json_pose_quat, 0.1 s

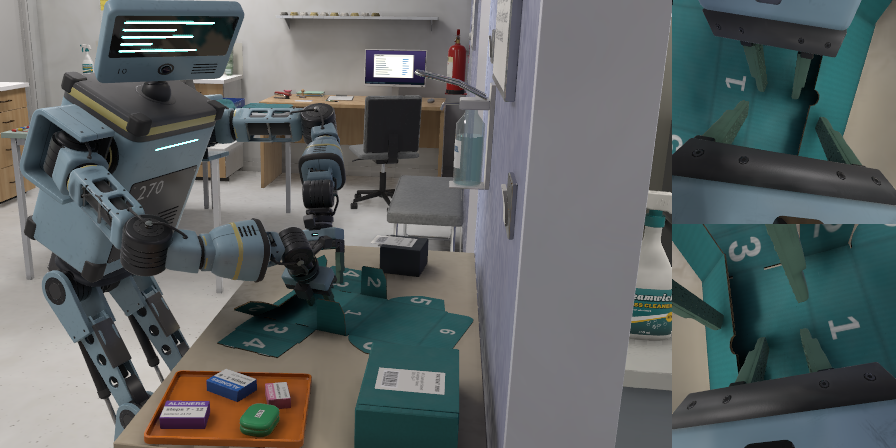R 566 -19 19, 2 59 -80, 100 -2 1, 44. L 544 24 57, 20 -34 -92, -98 2 -22, 91. Base. Camera 1273 -1457 672, -41 87 -28, 91 43 1
{"right": {"position": [0.566, -0.019, 0.019], "rotation": [0.215, -0.676, -0.667, -0.228], "gripper": 0.044}, "left": {"position": [0.544, 0.024, 0.057], "rotation": [0.044, 0.674, -0.711, 0.196], "gripper": 0.091}, "base": [0.000, 0.000, 0.000]}

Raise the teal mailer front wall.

{"right": {"position": [0.567, -0.019, 0.018], "rotation": [0.215, -0.677, -0.666, -0.227]}, "left": {"position": [0.544, 0.026, 0.055], "rotation": [0.039, 0.675, -0.709, 0.198], "gripper": 0.090}}
